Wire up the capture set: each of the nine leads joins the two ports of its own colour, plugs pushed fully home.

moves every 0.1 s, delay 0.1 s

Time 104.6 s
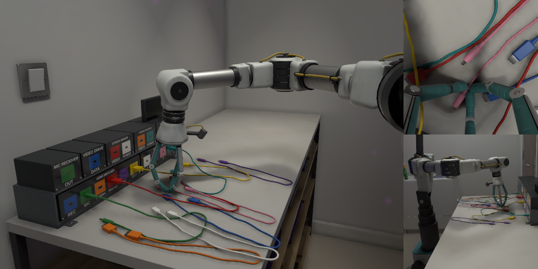C515 R476596464490599507461503408003t500487699i503501699m493503699e563518497

hold
hold
Ri496499501
hold
Ri496499501
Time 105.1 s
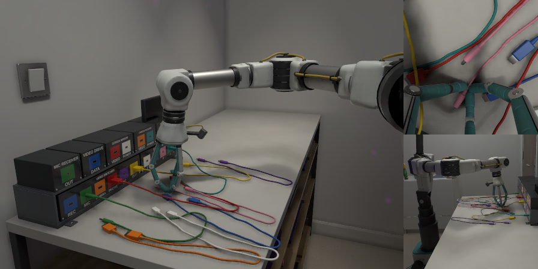C515 R476596464490599507461503408003t500487699i502500699m493503700e563518497

Rt500504499i495498498m507498498
Rt500511496i486493493m516492493
Rt500518493i478488488m525487488
Rt500519493i477487488m525487488
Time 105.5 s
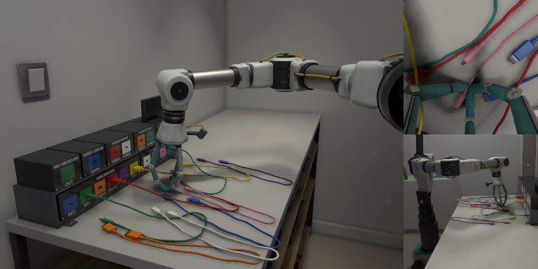C515 R476596464490599507461503408001t500488698i502501698m494502699e563518497

R501507500
hold
hold
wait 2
R501499501
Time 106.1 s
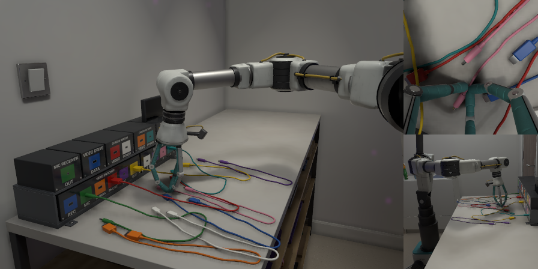C515 R476596464490599507461503408000t500488698i502501698m495502698e563518497

R501490501e500493500
R501481501
R501472501t500514495i480489491m520490491
R504466507t500509497i487493495m513494495
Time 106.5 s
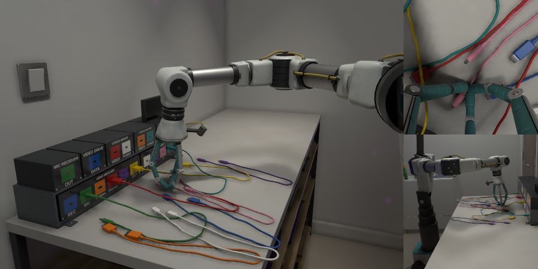C515 R476592465490599507461503408000t500489698i502500698m495502699e564515497

R505465516t500507498i490495496m510495496
R508469532501500502500
R510478544501499503500
R511487554501499503500
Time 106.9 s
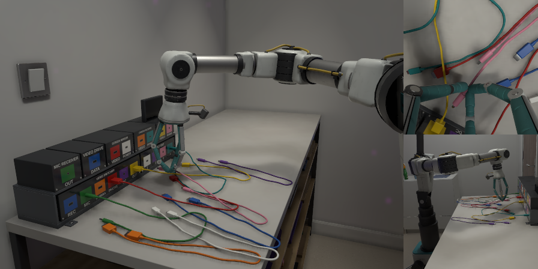C515 R478581474488599508461503408001t500488699i502501699m494502699e570512499

R510492558501499503500
R509496559501499504500
R508498559501499504500e526503507
R508501559501499504500
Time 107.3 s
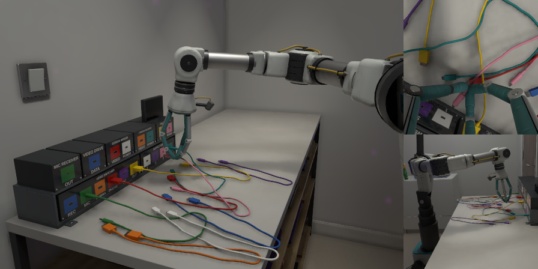C515 R480580494484598508463501407001t500488699i502501699m494502699e580513502

R507502558501500503500
R505507552501500503500
R502511543
R499516529
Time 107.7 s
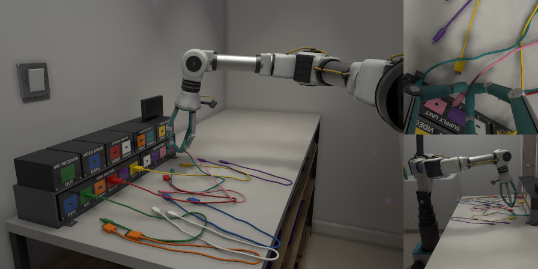C515 R482581512481598508463500407001t500488699i502501699m494502699e584514503

R497516516
R497511507
hold
hold
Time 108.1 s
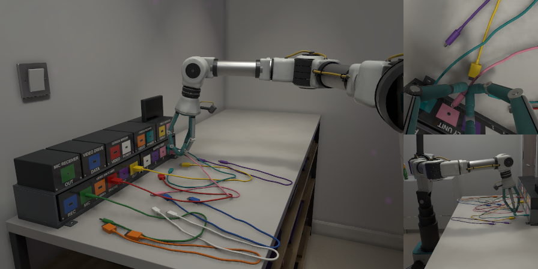C515 R481587518481598508463501407001t500488699i502501699m494502699e584517503

R500499498
hold
hold
hold
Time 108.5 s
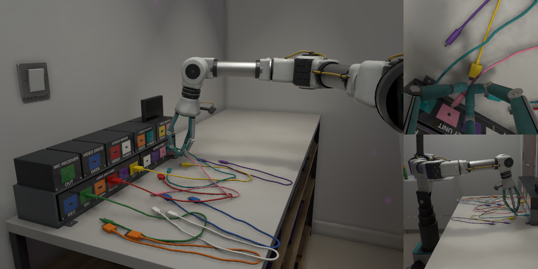C515 R481587518481598509463501407001t500488699i502501699m494502699e584517503

hold
R500498498
hold
hold
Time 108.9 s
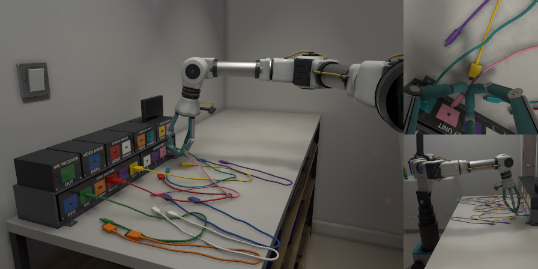C515 R481587518481598509463501407001t500488699i502501699m494502699e584517503

hold
R497498500501498500500
R493498502501496500500
R491498503501496501500
R491499503
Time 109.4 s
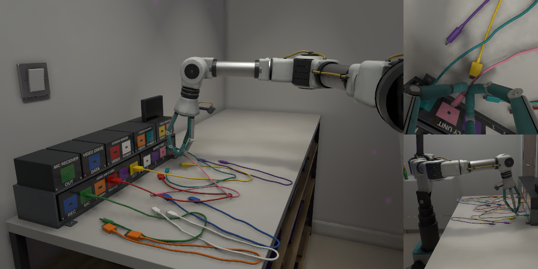C515 R479587518480598509465502406001t500488699i502501699m494502699e582517503

R493498502
R495498501
R496498501
R497499501
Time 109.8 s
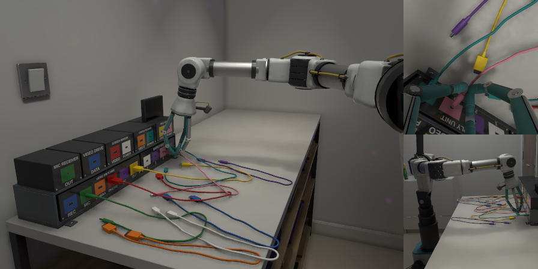C515 R476587520480597509467501406001t500488699i502501699m494502699e580517503

R497499501
R497498500
R496498500t500508497i488494495m512494495
R496498500t500510497i486492494m515493494
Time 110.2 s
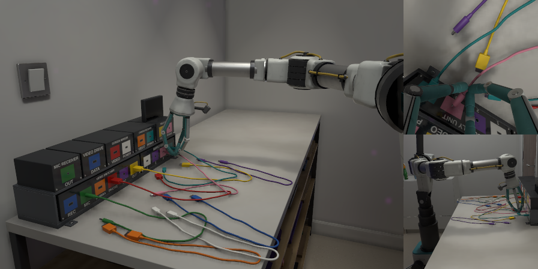C515 R476587520480598509466501406001t500488699i502501699m494502699e579517502

Rt500512496i484491493m517491493
Rt500514495i481490491m519490491
Rt500516494i479488489m522489489
Rt500518493i477487488m524487488
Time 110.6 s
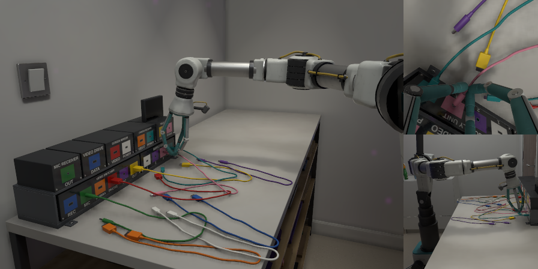C515 R475587520480598509466501406000t500488698i502501699m494502699e579517502

hold
hold
hold
hold
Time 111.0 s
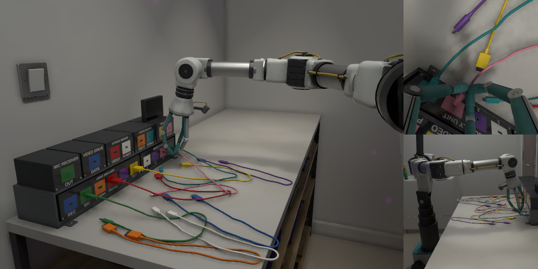C515 R475587520480598509466501406000t500489698i502501698m495502699e578517502

R497497500500499499500
R497497501500498498500
hold
R497497500
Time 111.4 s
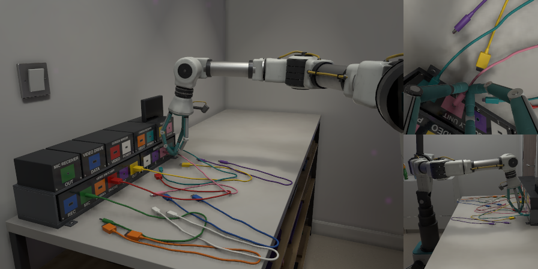C515 R475587520482598508468502405000t500489698i502501698m495502699e577517502

hold
hold
hold
R499498500t500517493
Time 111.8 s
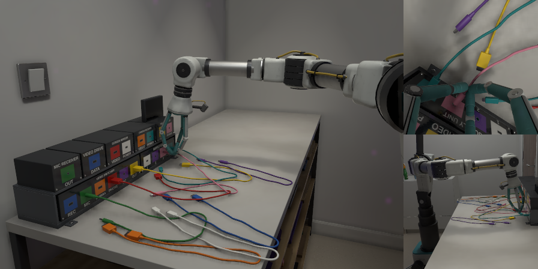C515 R475586520482598508468502405000t500489698i502501698m495502699e576517502

R500498499t500512495i485492492m516492492
R501498499t500503499i500501498m502500498
Rt500496501i511507501m493505501
R501498498t500495502i513507502m492506501
R503499498500500500500t500494502i513507502
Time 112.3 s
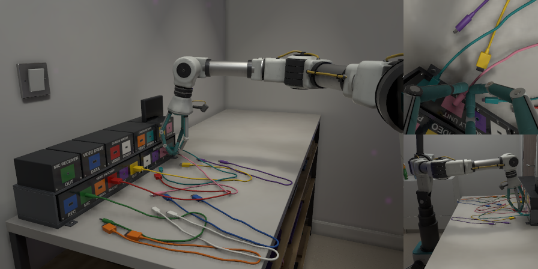C515 R475586520482598508468502405008t500487699i506505698m492505699e577517502

Rt500498501i506503501
R504498498i501500500
Ri498499500
hold
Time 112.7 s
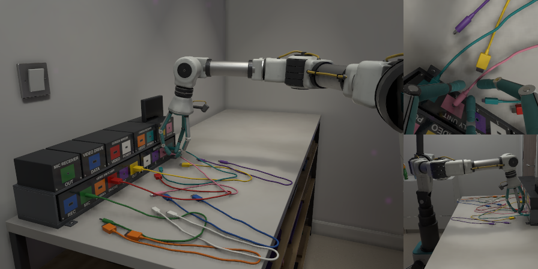C515 R476586520482598508468502405021t500484700i515509700m486508700e578517502

hold
hold
R500501499502497502500t500501500m501499500
R499503499504493503500
R499505500506490504500
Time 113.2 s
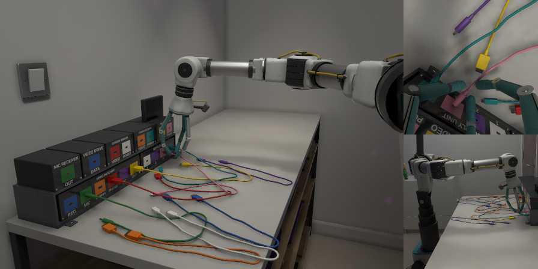C515 R476587520481598509469502405019t500484700i514508700m486508700e579517502

R499505500506489505500
R499503500505492504500
R500501499
Ri499499500
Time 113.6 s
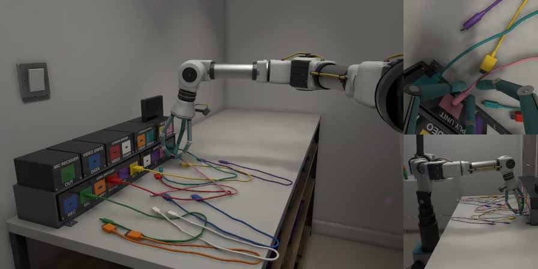C515 R475588521475596512479507402019t500485700i514509700m487507700e582518503

Rt500504500i497497500m503498500
Rt500506500i495496500m505497500
Rt500506500i495496500
Rt500502499i494496499m505497500
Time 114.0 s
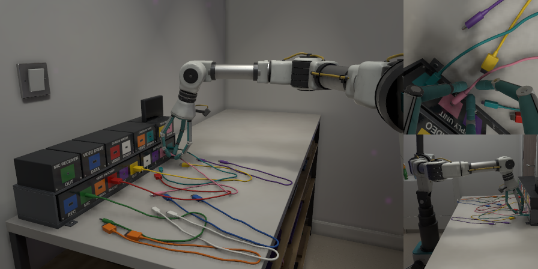C515 R475589521474596513481508402012t500489700i512507700m490506700e583518503

Ri494496499m505497500
Ri493496499m505497500
Ri494496499m501499500
Rt500501500i494496499
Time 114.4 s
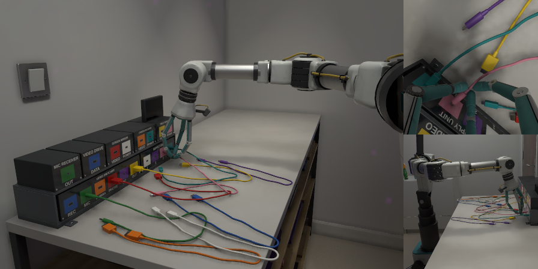C515 R475589521474596513480508402006t500488700i508505700m494504700e583518503

Ri494496499
Ri494496499
Ri493495499
Rt500506498i492495496m507496497
Rt500513495i484490492m516491493
Rt500516494i481488490m519489491
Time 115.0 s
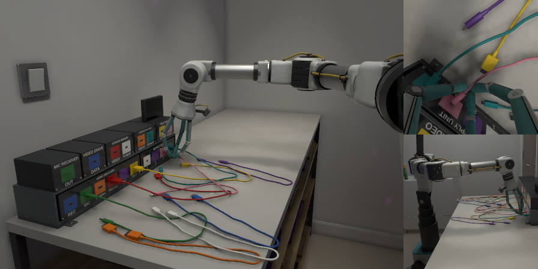C515 R475589521474596513480508402003t500488700i504503701m494503700e583518503

hold
Rt500516494i480488489m519489491
R500498499t500519493i476486487m522487489
Rt500521491i473484485m525485486
Rt500523491i471483484m527484485
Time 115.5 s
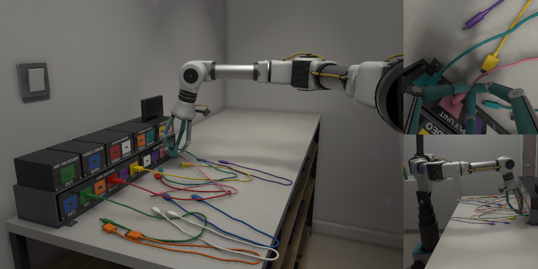C515 R475588521474596513480508402000t500490699i504502700m497503699e582518503

Rt500525489i468481481m530482483
R500498499500500499500t500528488i465480479m533480481
R499497499499500497500t500529487i463479477m534480479
R497496500498500494500
R496495500497499493500
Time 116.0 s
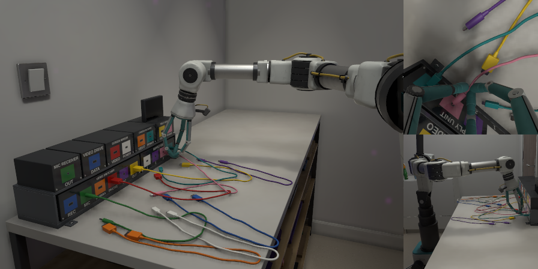C515 R475588521476596512480507402000t500490699i504502700m497502699e580518503

R496495499497499494500
R497496499
R498497499500500498500
hold
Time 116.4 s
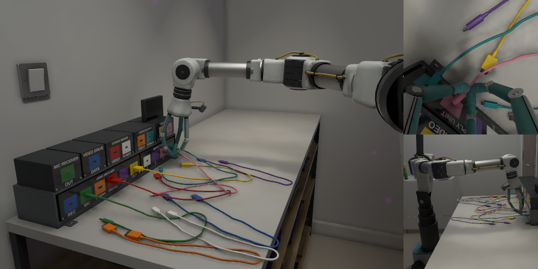C515 R474588521483598509481505402000t500490699i504502700m497503699e575517501

hold
hold
R497498499500500501500
R495498500
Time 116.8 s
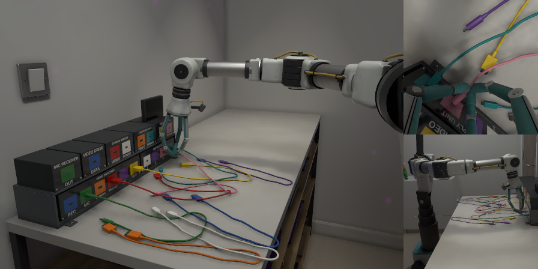C515 R474587521484598509481506402000t500490699i504502700m497503699e575517501

R494498500500501501500
R493498501
R492498501500502501500
R491498501
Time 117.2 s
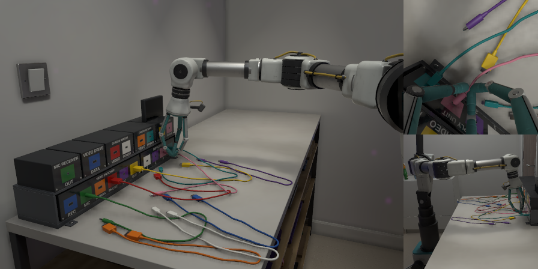C515 R474587521484598509480506402000t500490699i504502700m497503699e574517501

R490498501i463479478
R491499500501501500500
hold
hold
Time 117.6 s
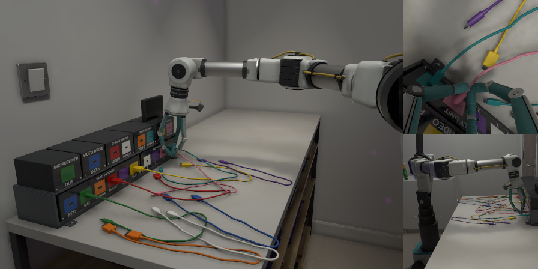C515 R473587522484598509478505403000t500490699i504502700m498503699e572517500

hold
R497499499t500528488i464479478m533480480
R501499497t500520492i474485485m523485487
R501499497t500505497i494497495m504496496
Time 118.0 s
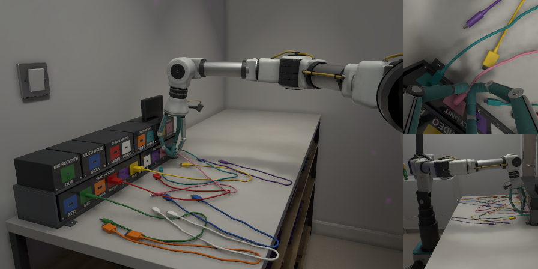C515 R473587522485598510477506403000t500490699i504502700m497503699e572517500

R501499497t500495500i508505499m490505500
R502498497t500494501i511506500m488506501
R503496497t500494502i512506501e504498501
R506492497t500496501i507504501m495502501e505496501
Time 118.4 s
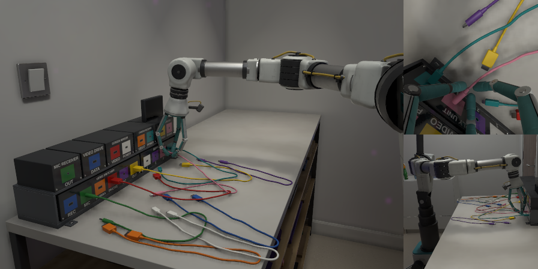C515 R473587521484598510478506403019t500484699i514508699m486508699e573517501

R508488496500500501500t500497500i503502500m497501500
R516485495500501501500
R525485495501503503500
R537488498503508506500
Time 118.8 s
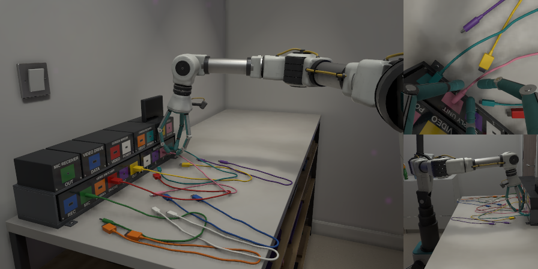C515 R477583520483598510476506403025t500481700i517509699m484509699e579515502

R546491502505512509500
R551495507507515511500
R549499511507515511500
R537504514505512509500
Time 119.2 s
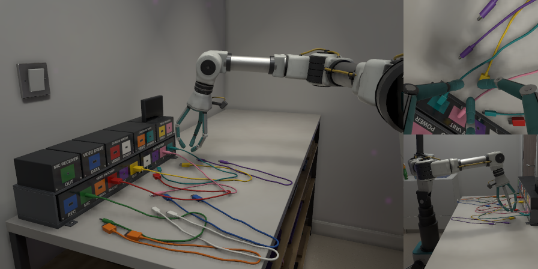C515 R493581523473594521461509408025t500481700i517509699m484509699e601516505

R524508514503508506500
R512508510
hold
hold
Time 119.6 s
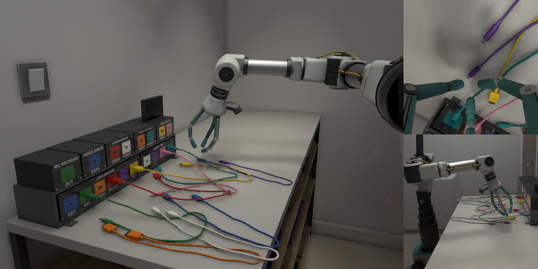C515 R498584528470592525454509412025t500481700i517509699m484509699e610518505

hold
R503499497496499495500
R505500495492498490500
R507503494489498486500
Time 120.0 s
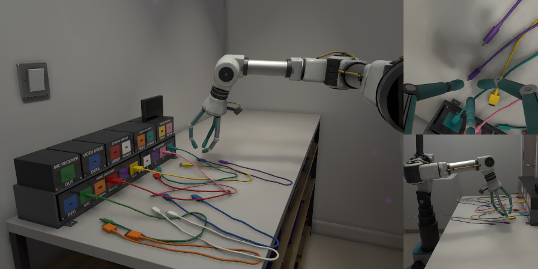C515 R500584527474594521455508411025t500481700i517509699m484509699e608517505

R507506493488497485500
R507510494490498487500
R505513495493498491500
R503515497496499495500
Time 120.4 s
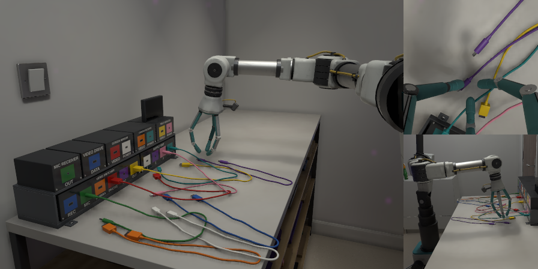C515 R503588525489599509459504409025t500481700i517510699m483509699e600517505

R501515498e494502500
R500515498
R500514498
R501514499
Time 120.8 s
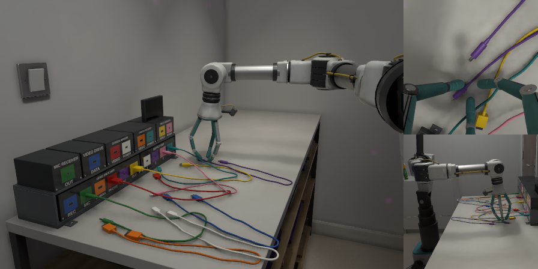C515 R503594524491599507459503409025t500481700i517510699m483509699e598518505

R501514499
R501510499
Rt500503500i500500502m502499500
Rt500505500i499500502m504498500
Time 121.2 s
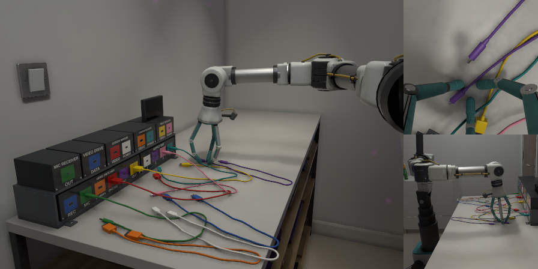C515 R503596524490599507459503409024t500481699i515508697m484509699e598519505

hold
Rt500505500m504498500
Rt500505500i500500502m504498500
Ri500500502m504498500
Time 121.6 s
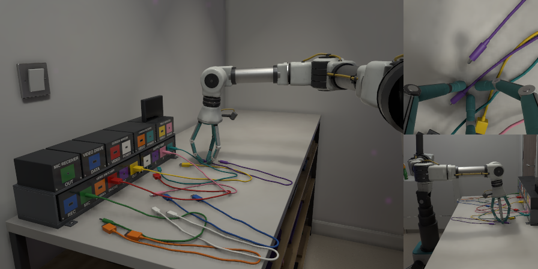C515 R503596524491599508459503409016t500485699i512507697m488507699e598519505

Rt500505500m504498500
Ri500499502m504498500
Rt500504500i499499502m504498500
Rt500505500m504498500
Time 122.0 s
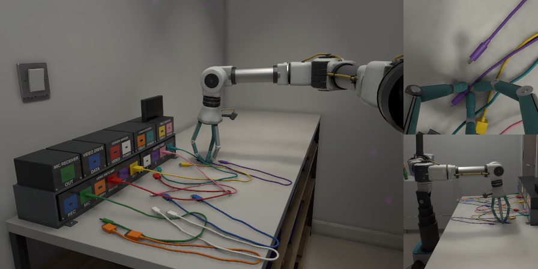C515 R503596524490599508459503409009t500488699i510506698m493504699e598519505

Ri499499502m504498500
Rt500499500i499499501m504497500
Rt500499500i498499501m500499500
Ri498499501
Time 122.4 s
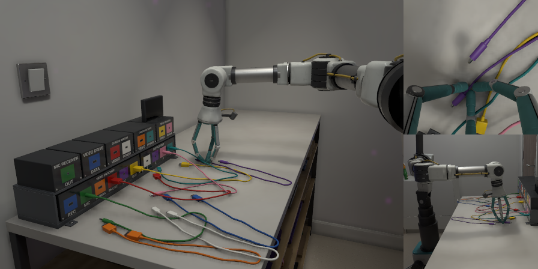C515 R503596524490599508459503409006t500487700i509504698m495502700e598519505

R501508500m499501500
Ri498499501
Ri498499501
hold
